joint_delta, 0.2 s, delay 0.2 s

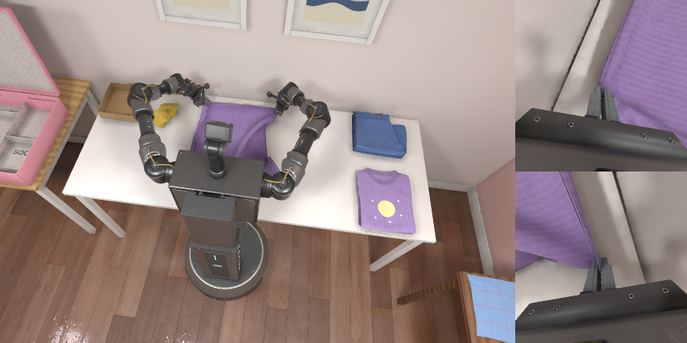R joints 101 24 -116 75 -51 8 -118, 695 -196 856, 31 20 -93, 95 -14 28, 4. L joints 101 32 -122 78 -32 16 -116, 692 205 854, 31 -44 -84, -95 -19 -25, 4. Torso joints 644. Base. Camera -547 -194 2344, 48 3 -88, 13 -99 4

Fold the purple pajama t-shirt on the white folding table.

R482494472491538497474501 L474496495478521508471496 T497 B500500500
